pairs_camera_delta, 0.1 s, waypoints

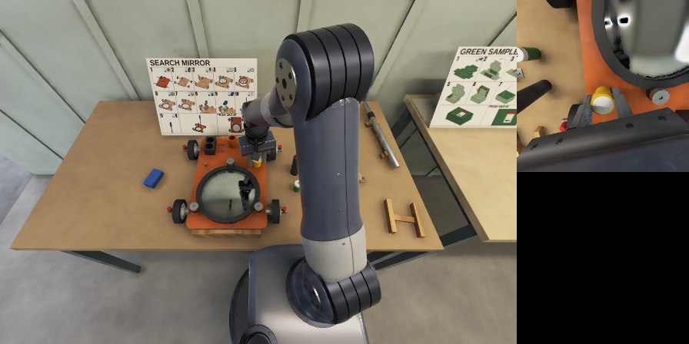R -6 -40 780, 0 54 84, -96 22 -15, 36. Base. Head 0 57. Camera 716, 0 -54 -84

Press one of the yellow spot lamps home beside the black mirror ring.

position x=+0 y=+1 z=+2 rotation rx=+0.0 ry=+0.4 rz=+0.4 grip=-15 | base forward=+0 left=-1 turn_left=+0.0 | head pan=-0.6 tilt=-0.4
